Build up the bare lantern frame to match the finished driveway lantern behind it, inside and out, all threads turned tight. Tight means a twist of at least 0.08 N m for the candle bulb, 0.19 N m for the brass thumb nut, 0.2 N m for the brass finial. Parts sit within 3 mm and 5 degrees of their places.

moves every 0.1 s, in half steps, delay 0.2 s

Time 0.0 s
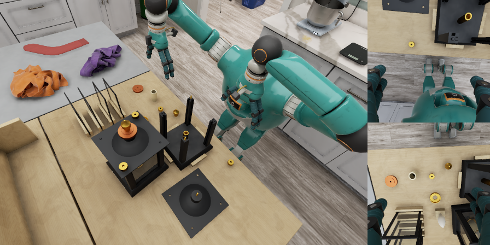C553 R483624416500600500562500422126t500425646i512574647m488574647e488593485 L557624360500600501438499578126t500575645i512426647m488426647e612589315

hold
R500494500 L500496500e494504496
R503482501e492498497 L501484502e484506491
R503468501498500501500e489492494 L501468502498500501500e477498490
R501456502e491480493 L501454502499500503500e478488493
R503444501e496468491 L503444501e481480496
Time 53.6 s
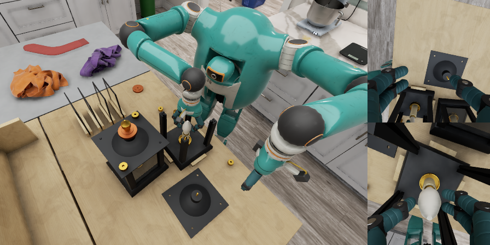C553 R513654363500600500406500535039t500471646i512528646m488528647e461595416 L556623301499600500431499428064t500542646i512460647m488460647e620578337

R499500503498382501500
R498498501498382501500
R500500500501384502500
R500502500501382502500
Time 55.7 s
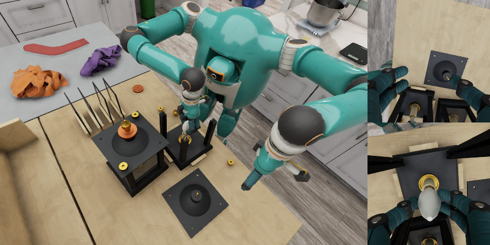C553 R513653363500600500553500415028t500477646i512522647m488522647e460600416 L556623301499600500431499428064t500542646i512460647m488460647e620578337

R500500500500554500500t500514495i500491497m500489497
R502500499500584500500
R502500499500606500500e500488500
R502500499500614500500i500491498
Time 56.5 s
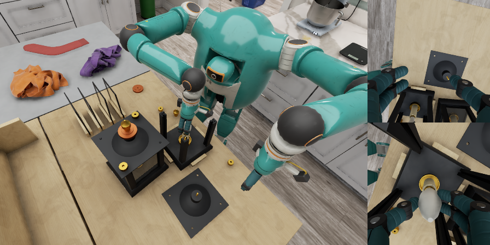C553 R513654363500600500454500411026t500478645i512521646m488522646e461598415 L556623301499600500431499428064t500542646i512460647m488460647e620578337

R500500500499616498500
R500500500500618500500
R500500500502618499500
R500500500502618499500e503486501
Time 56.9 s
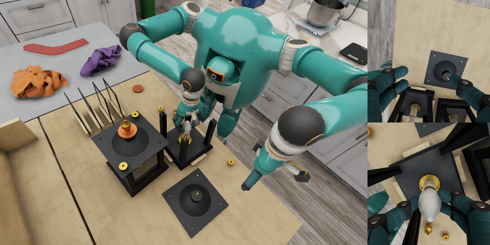C553 R513654363500600499402500479026t500478645i512521646m488522646e460597416 L556623301499600500431499428064t500542646i512460647m488460647e620578337

R500500500500616500500
R500500500500618500500
R500500500499616498500
R500500500499616498500
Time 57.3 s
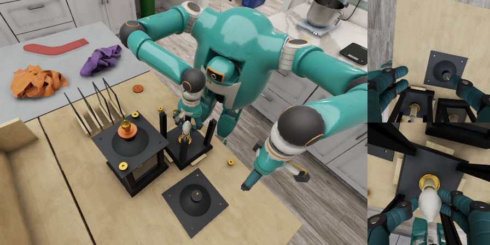C553 R513654362500600500421500562026t500478645i512521646m488522646e461594416 L556622301499600500431499428064t500542646i512460647m488460647e620578337

R500500500499618498500
R500500500500618500500
R500500500500618500500
R500500500500616500500e501482502
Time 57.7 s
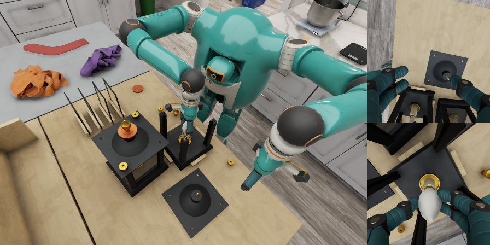C553 R513654362500600500496500600026t500478645i512521646m488522646e461593416 L556623301499600500431500428064t500542646i512460647m488460647e620578337

R501500502499618498500
R500500500499616498500
R500498500500618500500
R502500499500618500500
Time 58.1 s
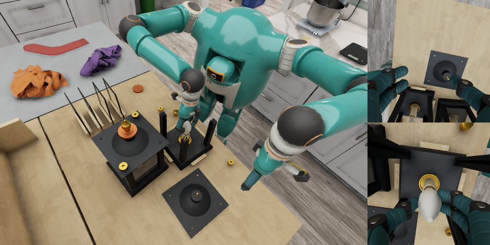C553 R513654363500600500574500567026t500478645i512521646m488522646e461590416 L556623301499600500431500428064t500542646i512460647m488460647e620578337

R502500499500614500500
R500498500500596500500
R500500500500572500500
R499500498500540500500
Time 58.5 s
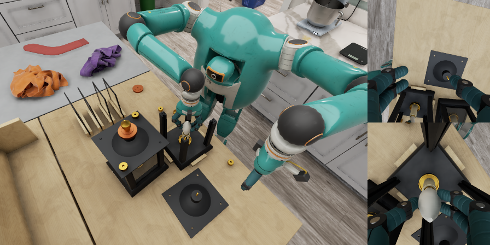C553 R513654363500600500599500488026t500478645i512521646m488522646e462588416 L556622301499600500431499428064t500542646i512460647m488460647e620578337

hold
hold
R499498498t500510497i500493498m500492498
R499498498500496500500t500503499i500498499m500497499
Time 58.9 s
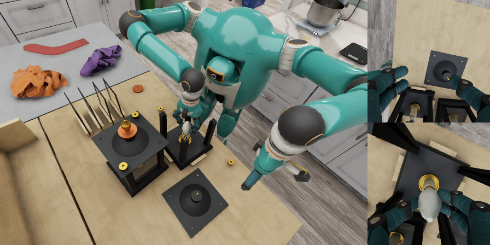C553 R513654363500600500589500455026t500478645i512521646m488522646e462587416 L556623301499600500431499428064t500542646i512460647m488460647e620578337

R499498498500494500500t500499500i500501500m500501500
R499498498498490501500t500498500i500502500m500502500
R499498498498470501500t500497500i500503500m500503500
R500500500500444500500t500496500i500504500m500504500
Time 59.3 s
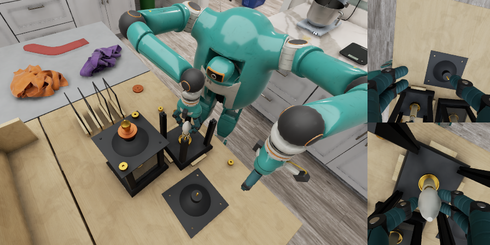C553 R513654363500600500591500458029t500476645i512522646m488523647e462587416 L556623301499600500431499428064t500542646i512460647m488460647e620578337

R500502500500416500500
R500502500500394500500i500503500m500503500
R502500499501382502500
R502500499501380502500
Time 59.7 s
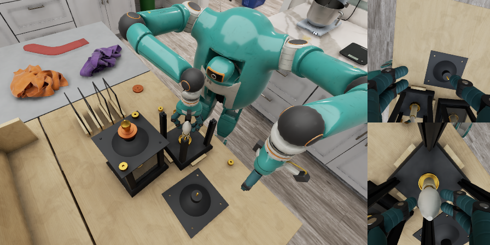C553 R513654363500600499600500505037t500472645i512526646m488526647e461588417 L556623301499600500431499428064t500542646i512460647m488460647e620578337

R502500499500382500500t500499500i500501500
R500500500500384500500e500506500
R500500500500382500500
R502500499498382501500
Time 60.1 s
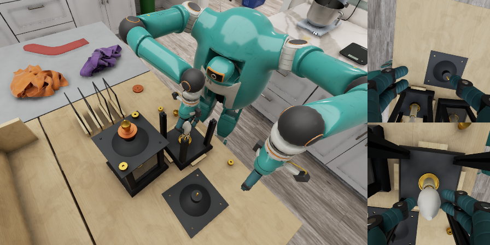C553 R513654363500600500560500580039t500471645i512527646m488528647e461591416 L556623301499600500431499428064t500542646i512460647m488460647e620578337

R502502499498380501500
R500500500501386502500
R500500500501402502500
R502500499500426500500
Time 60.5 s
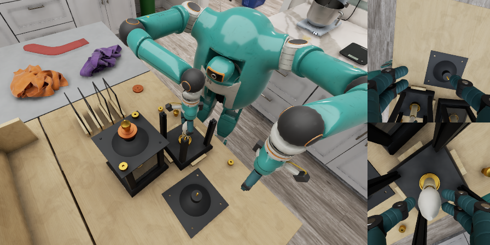C553 R513654363500600500476501597040t500471645i512528646m488528647e461593416 L556623301499600500431500428064t500542646i512460647m488460647e620578337

R501500502500460500500
hold
R500500500500498500500
hold
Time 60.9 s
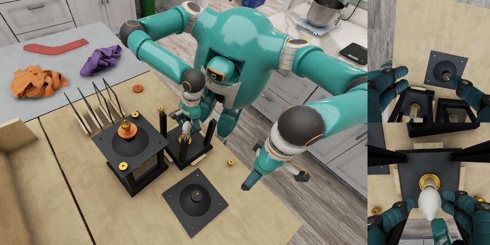C553 R513654363500600500437500577040t500471645i512528646m488528647e461594416 L556623301499600500431499428064t500542646i512460647m488460647e620578337

hold
R498500501500502500500t500504500i500496500m500496500
R496500500500504500500t500512500i500488500m500488500
R497500499500506500500m500488500
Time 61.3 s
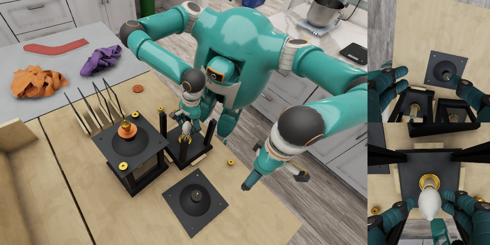C553 R513654363500600500436500577039t500471645i512528646m488528647e461595416 L556623301499600500431499428064t500542646i512460647m488460647e620578337

R500500500500506500500t500503500i500499500m500499500
R500502500500504500500t500504497i500499498m500498498
R500502500500508500500t500510495i500495497m500493496
R500500500500528500500t500513495i500491497m500490496
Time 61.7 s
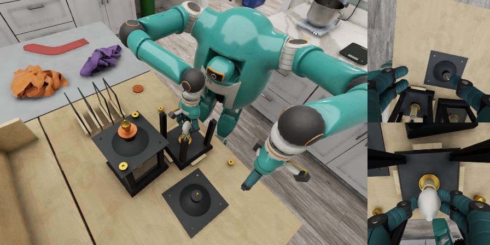C553 R513654363500600500439500580029t500476646i512522647m488523647e461594416 L556623301499600500431499428064t500542646i512460647m488460647e620578337

R498500501500554500500i500492498
R498500501500580500500t500513496i500491498m500490498
R498500501500600500500
R498500501500610500500e501484502
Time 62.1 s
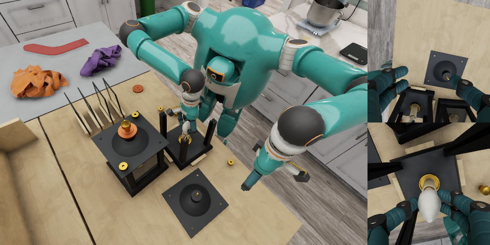C553 R513654363500600500464500593027t500477645i512521646m488522646e461594416 L556623301499600500431499428064t500542646i512460647m488460647e620578337

R498500501500612500500m500490497
R498500501500612500500
R498500501499610498500
R500500500499592498500
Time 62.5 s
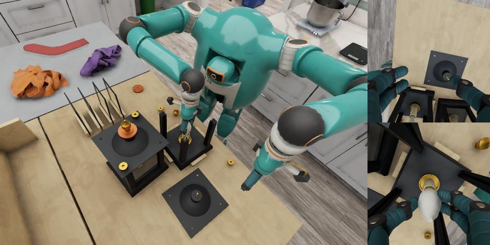C553 R513654363500600500543500590027t500478645i512521646m488522646e461592416 L556623301499600500431500428064t500542646i512460647m488460647e620578337

R500500500500568500500
R499500498500538500500
hold
hold
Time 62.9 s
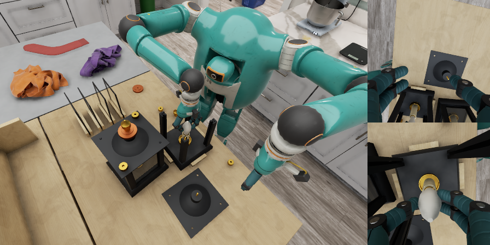C553 R513654363500600500587500550027t500478645i512521646m488522646e461590416 L556623301499600500431499428064t500542646i512460647m488460647e620578337

R499498498t500509497i500493498m500492498
Rt500503499i500498499m500497499
R499496498t500499500i500501500m500501500
R499492498t500498500i500502500m500502500
R500474500t500497500i500503500m500503500
R500454500t500496500i500503500m500503500
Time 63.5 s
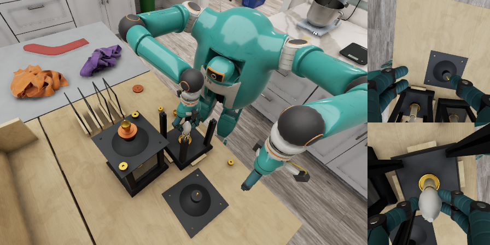C553 R513654363501600500588500548029t500477645i512522646m488523647e461590416 L556623301499600500431499428064t500542646i512460647m488460647e620578337

R494426502i500503500m500503500
R486406508t500497500i500503500
R469404518
R448420531500498500500
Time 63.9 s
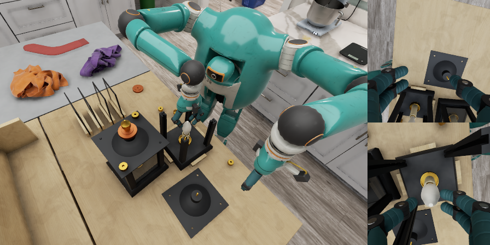C553 R512644363500600499588500548036t500473645i512526646m488527647e461585418 L556623301499600500431499428064t500542646i512460647m488460647e620578337

R428452540501496502500
R413478548503494501500
R402500552502494499500
R395508557500494500500
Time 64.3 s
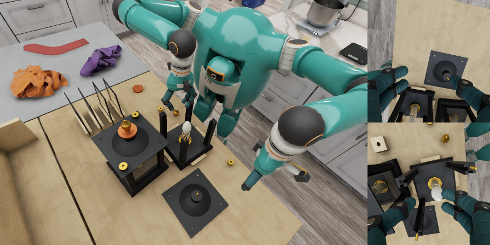C553 R502628369500600499587501549039t500472645i512528646m488528647e455577427 L556623301499600500431499428064t500542646i512460647m488460647e620578337

R391512561500494500500e448508595
R392514560500494500500
R394516558503494501500
R392520558503494501500
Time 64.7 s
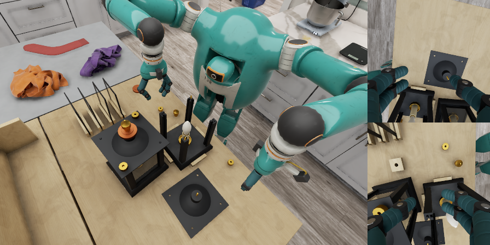C553 R479629381500600499585500553039t500472645i512528646m488528647e443579446 L556623301499600500431499428064t500542646i512460647m488460647e620578337

R392518558501494502500
R392516560500494500500
R392516560500494500500
R395516557501494502500
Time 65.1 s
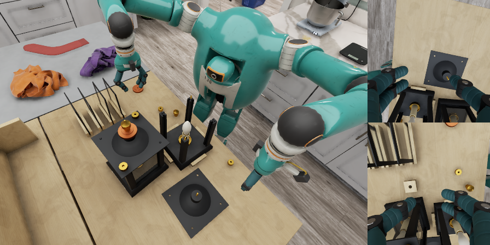C553 R456632394500600500582500557039t500471645i512528646m488528647e436583466 L556623301499600500431500428064t500542646i512460647m488460647e620578337

R407516553501494502500
R424514542
R451516527501498502500
R473520514
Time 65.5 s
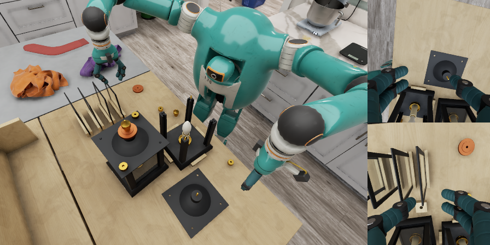C553 R434636407501600500580500561039t500471645i512528646m488528647e435585481 L556623301499600500431499428064t500542646i512460647m488460647e620578337

R490516506
R498510501e501496502
Re501494497
hold
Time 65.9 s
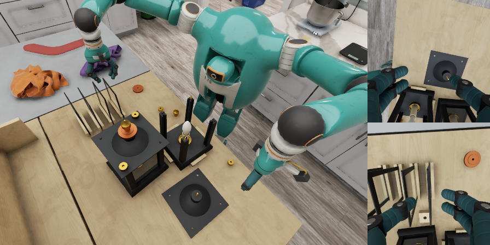C553 R427639411500600500579500561039t500471645i512528646m488528647e435586485 L556623301499600500431499428064t500542646i512460647m488460647e620578337

hold
hold
hold
hold
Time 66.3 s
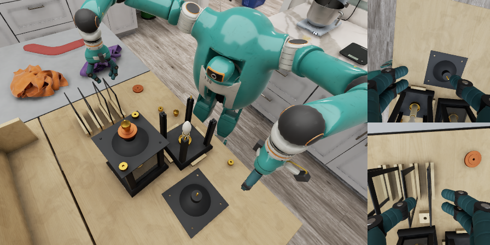C553 R427640411500600500579500561039t500471645i512528646m488528647e436585485 L556622301499600500431499428064t500542646i512460647m488460647e620578337

R502512499t500504500i500495500m500495500
R502526499499500498500
R502534499m500495500
R500532500t500504500i500495500m500494500
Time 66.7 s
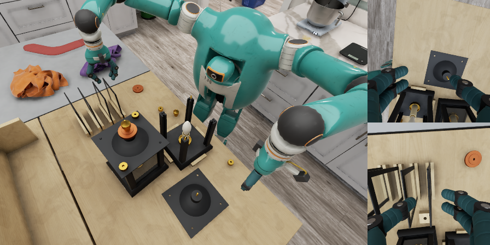C553 R427641411500600500579500561038t500472645i512527646m488527647e435585485 L556623301499600500431499428064t500542646i512460647m488460647e620578337

R500524500t500504500i500495500m500495500
R501514502t500504500m500494500
R502506499t500504501i500495500m500494500
R500502500t500504501i500495500m500494500
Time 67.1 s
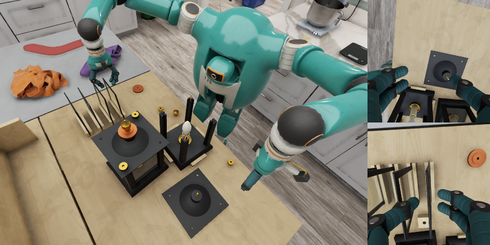C553 R427647411501600500579499561026t500477645i512521646m488520647e435587485 L556623301499600500431500428064t500542646i512460647m488460647e620578337

Rt500504500i500495500m500494500
Rt500506500i500495500m500494500
Rt500506500i500495500m500494500
Rt500505500i500495500m500494500
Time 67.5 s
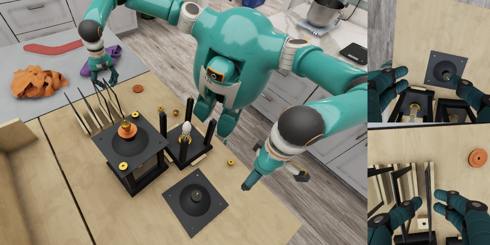C553 R427648411501600500579500561016t500482646i512515646m488514647e435588485 L556623301499600500431499428064t500542646i512460647m488460647e620578337

Rt500505500i500495500m500494500
Rt500505500i500495500
Rt500501500i500495500m500499499
Rt500502499i500499500m500497499
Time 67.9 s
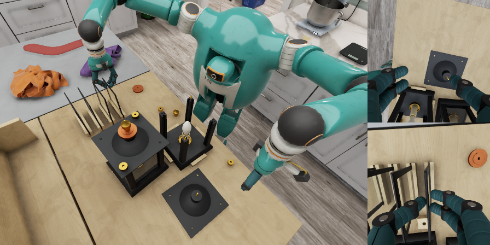C553 R427648411501600500579500561004t500488646i512510647m488508647e435588485 L556623301499600500431499428064t500542646i512460647m488460647e620578337

Rt500509496i500495497m500491496
Rt500517491i500490494m500485493
Rt500522488i500485492m500482491
Ri500486493
R500498500
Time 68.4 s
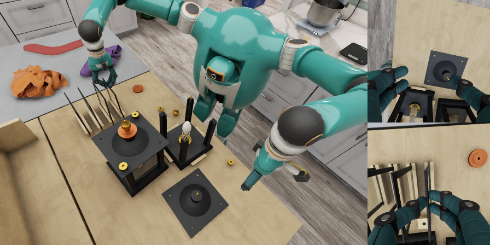C553 R427648411501600500579499561000t500490645i512506646m488506647e435588485 L556623301499600500431500428064t500542646i512460647m488460647e620578337

R500492500m500482491
R500482500
R500466500
R502454499
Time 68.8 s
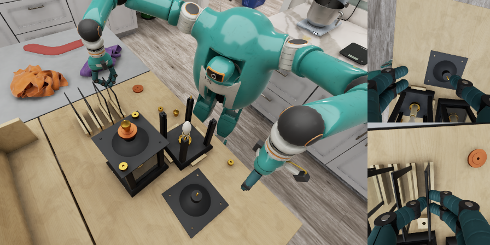C553 R428647411501600500579499561000t500491645i512506645m488506647e435587485 L556623301499600500431499428064t500542646i512460647m488460647e620578337

R503452497500498500500
R510452492500494500500
R529450480500486500500
R549444466500478500500
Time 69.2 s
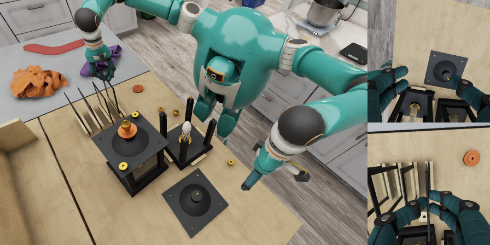C553 R428638411501600500578500562000t500491645i512506646m488506647e435585485 L556623301499600500431499428064t500542646i512460647m488460647e620578337

R566436455503470501500
R576428447503464501500e509472434
R581426443502462499500
R582424445500462500500
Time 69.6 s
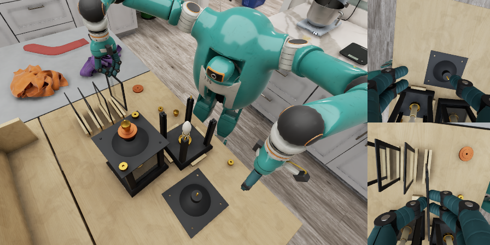C553 R439625403500600501566499576000t500491645i512506646m488506647e436582477 L556623301499600500431500428064t500542646i512460647m488460647e620578337

R580428446500460500500e525464424
R580428446502460499500e539440429
R584430444503460501500e551430431
R587432443501460502500e560430434
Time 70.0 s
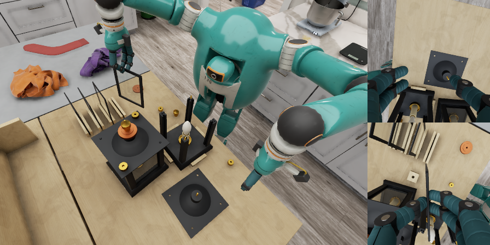C553 R457609391500600501540499591000t500491645i512506646m488506647e440575461 L556623301499600500431500428064t500542646i512460647m488460647e620578337

R589444440500458500500e565440435
R592450437500456500500e570450431
R593462436502456499500e574462429
R595472436502454499500e578472425
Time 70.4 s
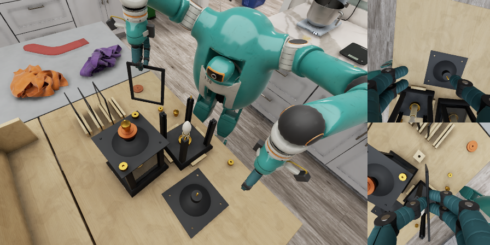C553 R476595378498600502510498599000t500491645i512506646m488506647e452561446 L556622301499600500431499428064t500542646i512460647m488460647e620578337

R599478434502452499500e585480427
R599490434502452499500e593486428
R598496432500452500500e596496431
R598498432500454500500
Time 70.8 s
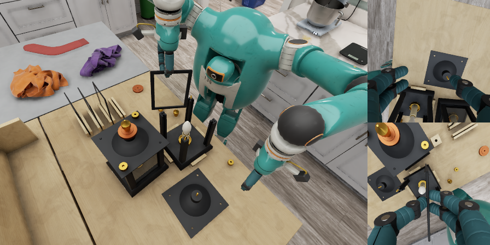C553 R496590364498600504475495597000t500491645i512506646m488506647e470554430 L556622301499600500431499428064t500542646i512460647m488460647e620578337

R585502442502460499500
R568502455502466499500
R544510470500478500500
R524516484500488500500
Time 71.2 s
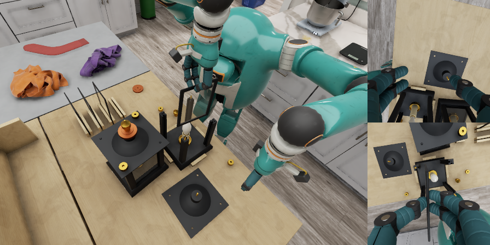C553 R516589350497600505446494584000t500491645i512506646m488506647e491556415 L556623301499600500431500428064t500542646i512460647m488460647e620578337

R508516493
R501510497
hold
hold
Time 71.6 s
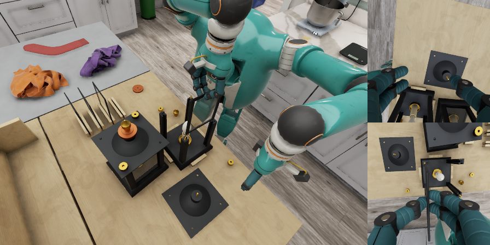C553 R521592347496600505439494579000t500491645i512506646m488506647e499559410 L556623301499600500431499428064t500542646i512460647m488460647e620578337

hold
R501514502501496497500
R500524504502494495500
R500522504
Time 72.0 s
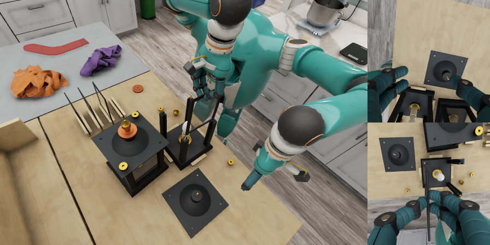C553 R521593347496600505439494579000t500491645i512506646m488506647e499559410 L556623301499600500431499428064t500542646i512460647m488460647e620578337

R501512502
hold
hold
R500500500
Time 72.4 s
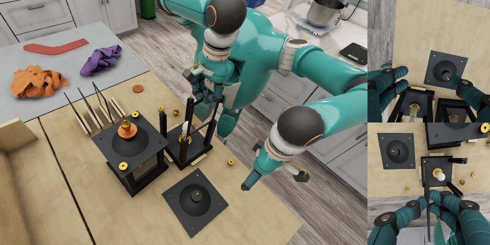C553 R521597348498600506437495577000t500491645i512506646m488506647e495560410 L556623301499600500431500428064t500542646i512460647m488460647e620578337

hold
R498502501
R498506501502498499500
R497512499
R499518498t500519490i500487494
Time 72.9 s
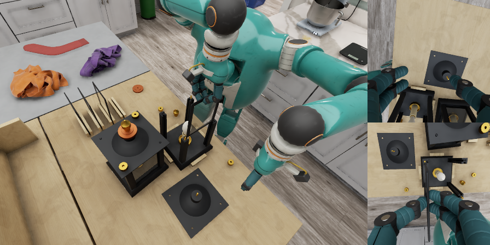C553 R521597348498600506437495577000t500491645i512506646m488506647e495560410 L556623301499600500431499428064t500542646i512460647m488460647e620578337

R500524500
R500542500
R500560500
R500576500
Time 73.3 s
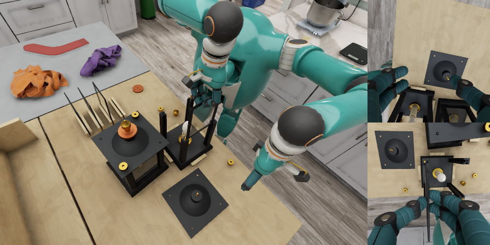C553 R521602348499600506436494577000t500491645i512507646m488506647e493562410 L556623301499600500431499428064t500542646i512460647m488460647e620578337

R500586500499500498500
R500590500
R500588500
R500584500e485530493
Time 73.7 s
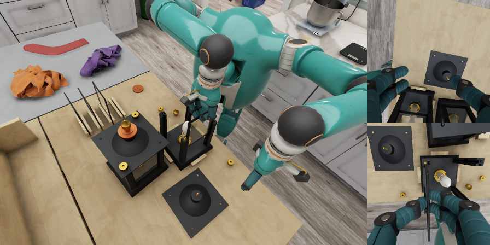C553 R521619347499600506436495577000t500491645i512507646m488506647e487567409 L556623301499600500431499428064t500542646i512460647m488460647e620578337

R500578500
R500558500
R500538500
R500520500
